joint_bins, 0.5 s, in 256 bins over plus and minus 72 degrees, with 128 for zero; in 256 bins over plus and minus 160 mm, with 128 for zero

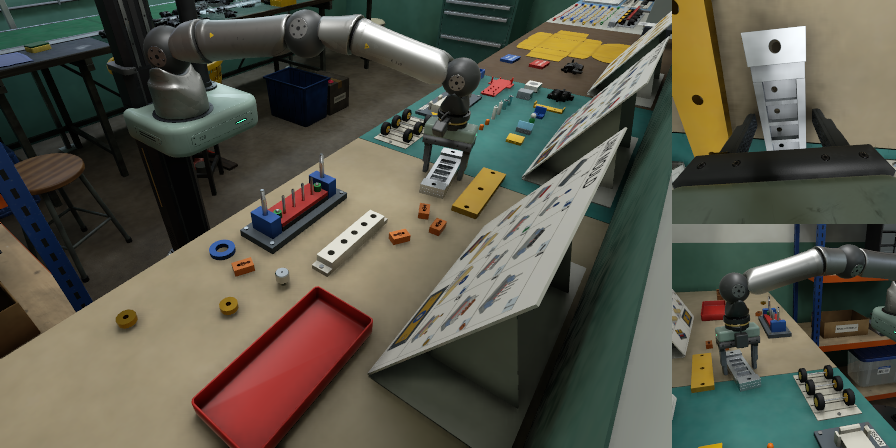R joints -25 76 -29 31 29 77 90, 737 230 15, 0 1 -100, -98 -18 0, 74. Torso joints 473. Camera 1042 -588 516, -48 62 -63, 79 61 0

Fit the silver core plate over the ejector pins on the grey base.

128 129 128 127 128 129 128 106 128
